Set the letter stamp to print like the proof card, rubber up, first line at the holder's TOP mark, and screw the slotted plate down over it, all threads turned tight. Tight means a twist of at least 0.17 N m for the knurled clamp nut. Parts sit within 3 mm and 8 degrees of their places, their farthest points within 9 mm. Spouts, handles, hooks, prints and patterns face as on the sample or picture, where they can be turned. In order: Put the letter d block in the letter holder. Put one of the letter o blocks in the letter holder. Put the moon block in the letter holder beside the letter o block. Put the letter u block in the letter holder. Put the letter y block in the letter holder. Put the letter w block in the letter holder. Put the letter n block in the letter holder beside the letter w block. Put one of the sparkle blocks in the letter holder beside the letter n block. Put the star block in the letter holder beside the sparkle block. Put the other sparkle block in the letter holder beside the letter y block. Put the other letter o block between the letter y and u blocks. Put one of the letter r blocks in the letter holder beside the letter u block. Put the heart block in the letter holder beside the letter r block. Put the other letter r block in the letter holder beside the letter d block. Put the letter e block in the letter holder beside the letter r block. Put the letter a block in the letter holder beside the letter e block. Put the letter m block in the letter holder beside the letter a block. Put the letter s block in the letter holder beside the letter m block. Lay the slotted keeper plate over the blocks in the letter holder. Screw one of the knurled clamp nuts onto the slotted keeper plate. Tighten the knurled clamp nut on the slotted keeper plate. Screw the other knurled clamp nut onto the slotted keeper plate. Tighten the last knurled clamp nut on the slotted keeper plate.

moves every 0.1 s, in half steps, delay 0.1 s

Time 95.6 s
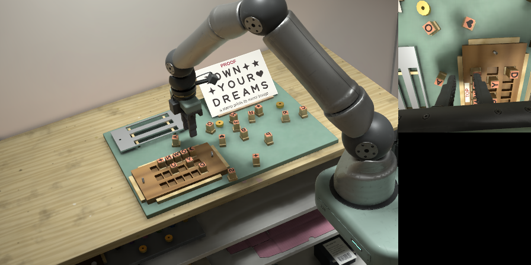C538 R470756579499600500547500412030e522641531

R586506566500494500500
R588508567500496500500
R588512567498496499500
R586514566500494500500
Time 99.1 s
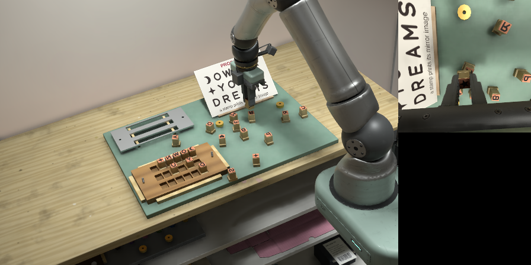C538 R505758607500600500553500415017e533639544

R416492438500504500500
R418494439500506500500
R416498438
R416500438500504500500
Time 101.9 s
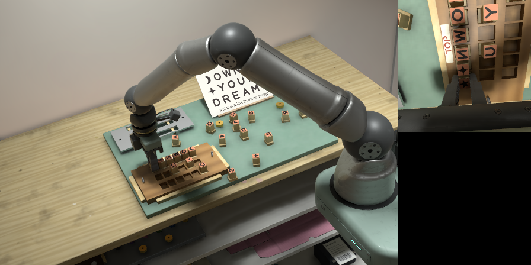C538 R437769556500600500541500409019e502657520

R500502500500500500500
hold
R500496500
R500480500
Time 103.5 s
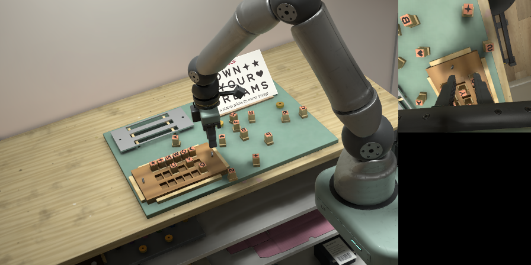C538 R487753557499600500513500401030e538630517

R597536501499516497500
R585536501500514500500
R572534499500510500500
R552526501
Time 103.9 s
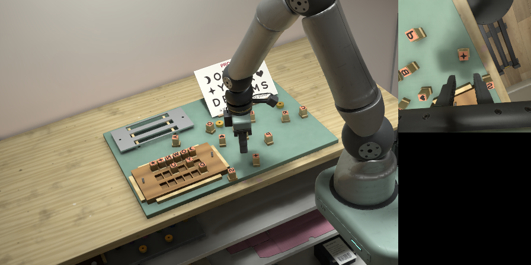C538 R507761557500600500502500400030e543629519

R533518500
R514508500
hold
R500500500
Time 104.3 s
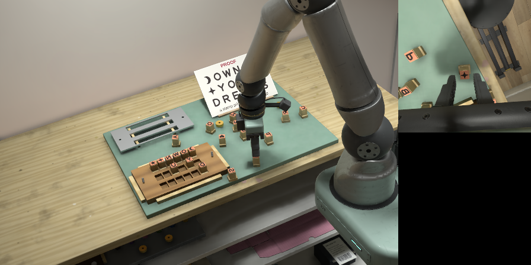C538 R510763557500600500502500400030e543629520

hold
R500502500
R500514500e481506500
R500526500
R500532500
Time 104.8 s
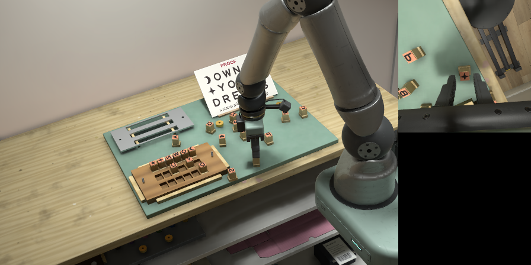C538 R510766557500600500502500400030e540630520

R500530500
R500520500
R500512500
hold
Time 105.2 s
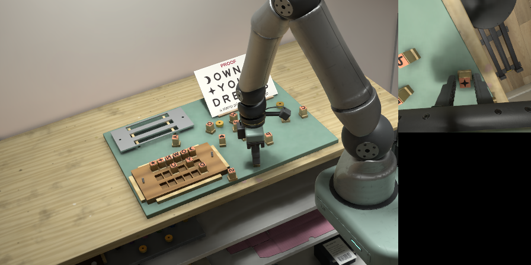C538 R510771557500600500502500400030e535632523

hold
hold
R500500500500502500470
hold
hold
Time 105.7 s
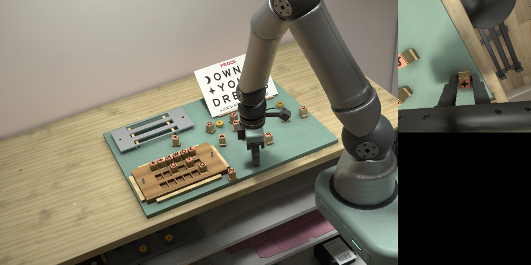C538 R510771557500600500501500400017e535632523

hold
R500490500
R500470500
R484450502500494500500
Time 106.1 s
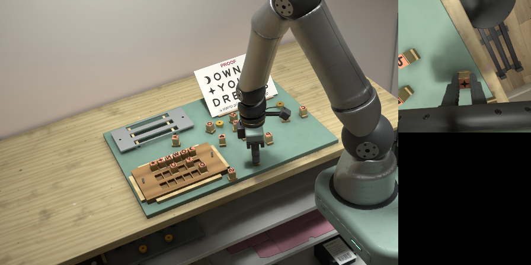C538 R510768557500600500501500400017e538631521

R457436503500488500500
R430444505500480500500
R410466506500470500500
R400488507500466500500
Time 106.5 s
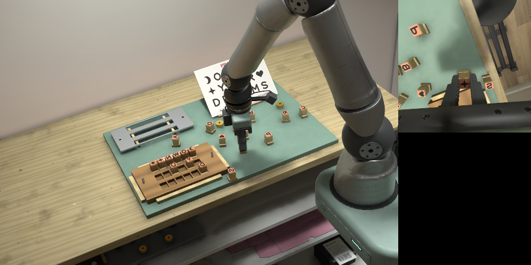C538 R496757558500600500517500401017e540630518

R396500506500466500500
R403506506502468501500
R416512505502476501500
R436510504499484502500
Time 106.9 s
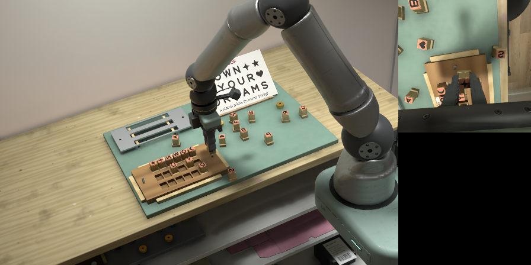C538 R475758559501600500539500408017e527636519

R455508504
R476504501
R490502501
hold
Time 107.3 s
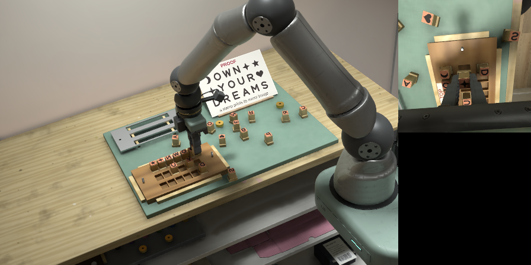C538 R469759559500600500542500409017e522639520

hold
hold
R500514500
R500530500
R500534500
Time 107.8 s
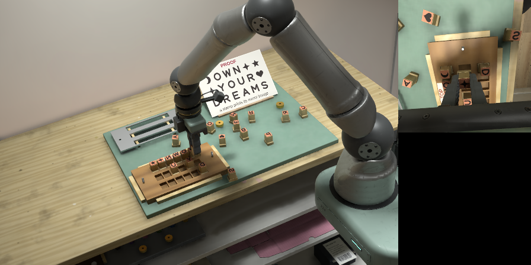C538 R469761559500600500542500409017e520640521

R501532498
R501528498
R500524500
R500514500
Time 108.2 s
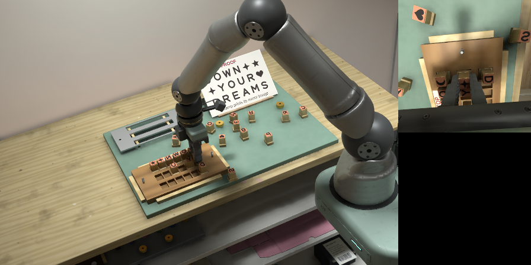C538 R469768559500600500542500409017e517643522

R500506500500500500510
R500502500500500500509
hold
hold
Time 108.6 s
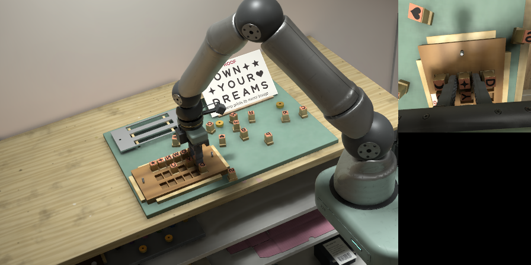C538 R469769559500600500542500409026e517643522

R500496500
R502478501
R506456506
R525442524500490500500
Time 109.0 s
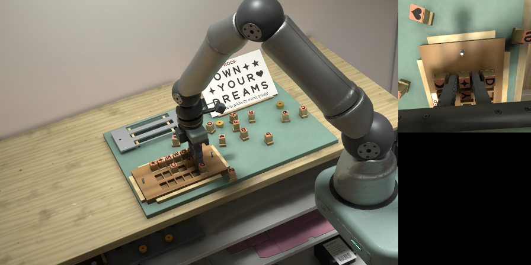C538 R469764560500600500542500409026e520641522

R548442548500480500504
R559462571500468500500
R555488588500458500500e520496542
R538510599500456500500
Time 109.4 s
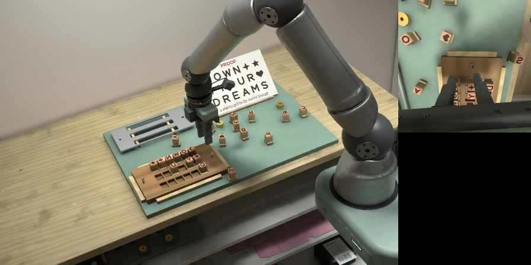C538 R479756572500600500558500419030e528636528

R519522603500456500500
R498528594501464498500
R481528576501474498500
R476520551
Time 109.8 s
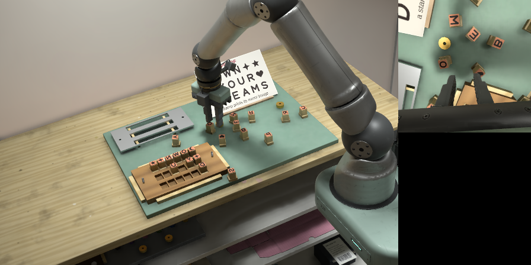C538 R481761593500600500579499439030e523644541

R481512533502496501500
R490506515
hold
hold
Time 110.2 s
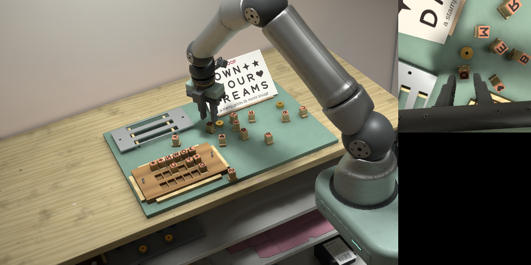C538 R478763599500600500582500442030e521647545

hold
hold
R500512500
R500524500
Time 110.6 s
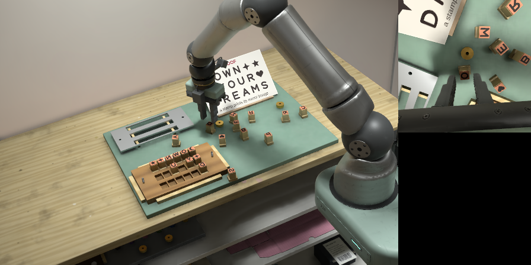C538 R478764599500600500582500442030e521647545

R500532500
R500532500
R500522500
R500510500
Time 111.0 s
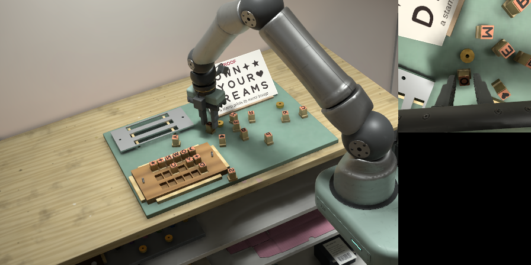C538 R478770599500600500582500442030e519650547

R500504500
hold
hold
R500500500500500500470
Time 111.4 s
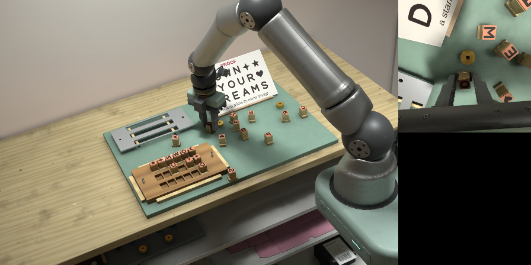C538 R478771599500600500582500442030e519650547

hold
hold
hold
R500496500
R499482497
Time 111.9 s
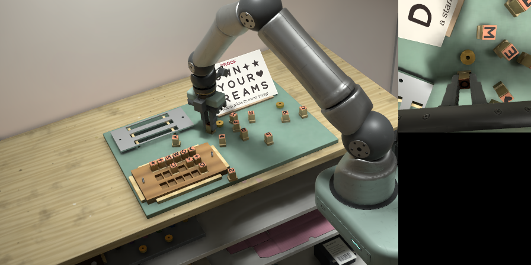C538 R478771599500600500582500442017e519650547

R499464494500502500500
R491448477500508500500
R479438455500514500500
R467450433500524500500
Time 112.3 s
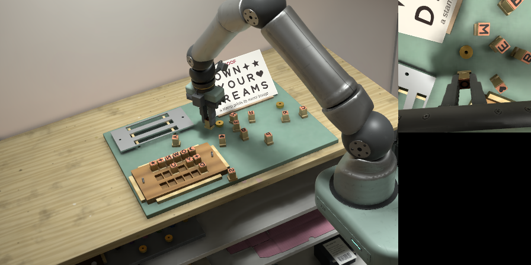C538 R476762596500600500579500439017e522644540

R462472418498532499500
R460490412498534499500
R458498411500532500500
R460504412500532500500
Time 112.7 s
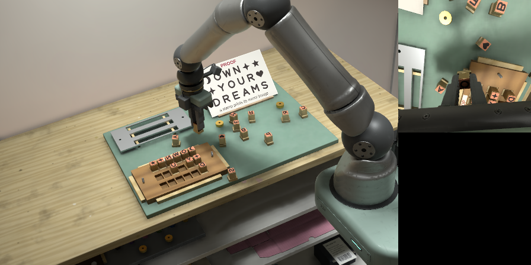C538 R468756577500600500562500422017e521641528

R460508414500532500500
R465510425500528500500e483506453
R471510438500520500500e485506461
R479506455e490504475
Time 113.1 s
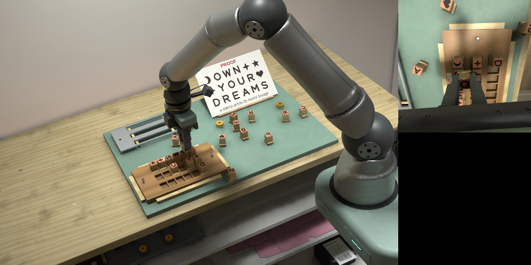C538 R460758560500600500544500410017e517642518

R487504472499502502500
R494502487
hold
hold
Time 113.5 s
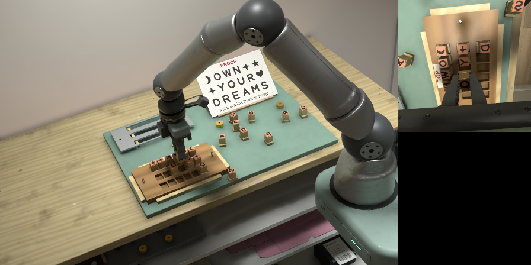C538 R458759554500600500542500409017e517642517

hold
R500516500
R500530500
R500536500
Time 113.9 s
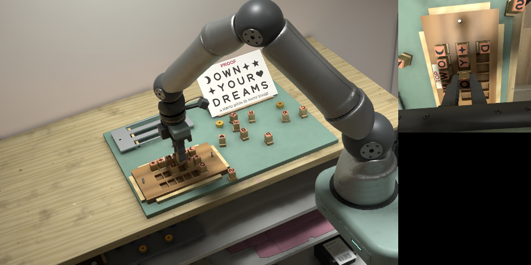C538 R458762554500600500542500409017e515644517

R502532501500502500500
R500528500
R500522500
R500514500
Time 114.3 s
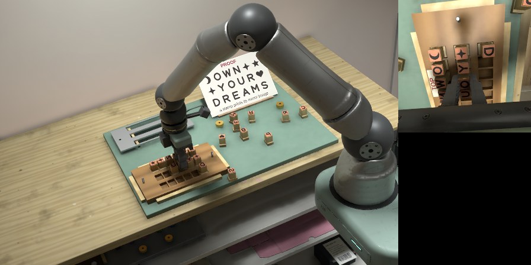C538 R458769554500600500541500409017e512646518

R500506500500500500510
R500502500500500500509
R500498500
R500478500
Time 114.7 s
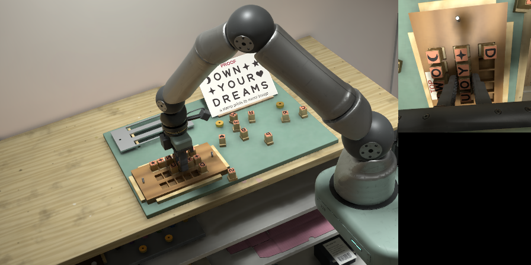C538 R458769554500600500541500409026e512647518

R503456502
R515432514500502500500
R530418531500506500504
R550430552500510500500
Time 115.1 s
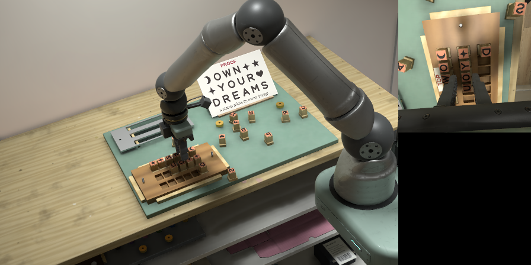C538 R463753559499600500538500408030e520640518

R565454566498512499500
R574476574499512497500
R576490578501512498500
R577504579500514500500
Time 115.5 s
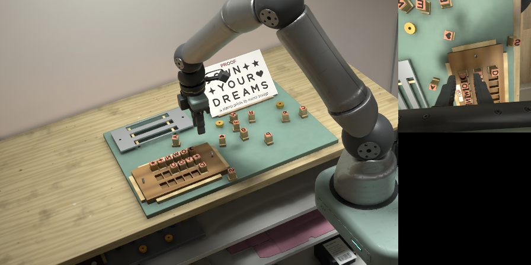C538 R477748574500600500531500405030e529636523

R577514579500514500500
R577522576500514500500
R574526574500514500500
R572532576500512500500e492516542
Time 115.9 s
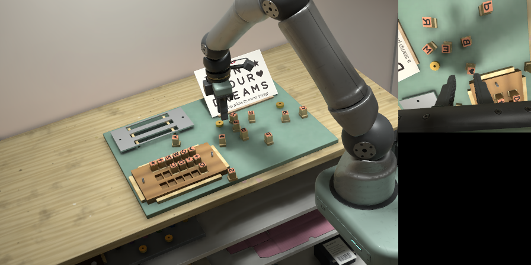C538 R493753591500600500520500402030e531636532

R570536572501512498500e489520546
R563536565501510498500e496520547
R553534554500508500500e497520546
R537528538
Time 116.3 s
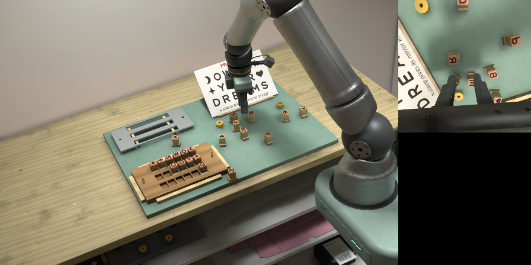C538 R508761606500600499512499401030e529641543

R522518524
R511508512
hold
hold
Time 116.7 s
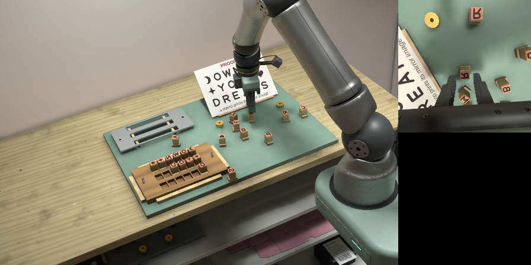C538 R510763609500600500512500401030e529642546

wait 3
R500514500
R500526500
R500532500
R501530498
